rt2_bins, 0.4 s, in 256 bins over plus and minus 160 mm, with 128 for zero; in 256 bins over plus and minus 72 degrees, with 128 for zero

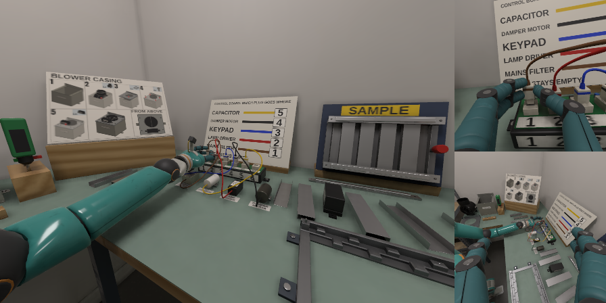R 422 -105 486, 28 86 -43, 96 -28 7, 126, tips 0 -75 146, 12 74 147, -12 74 147. L 709 385 82, 100 6 0, 6 -98 -18, 10, tips 0 12 145, 12 -13 147, -12 -16 147. Base. Head 26 14. Camera 192 41 240, 87 43 -25, 44 -90 0

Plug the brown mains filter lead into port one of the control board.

0 128 128 128 128 128 128 0 128 128 128 128 128 128 128 128 128 128 128 121 128 128 128 255 128 128 128 128 128 128 128 128 128 128 128 128 128 128
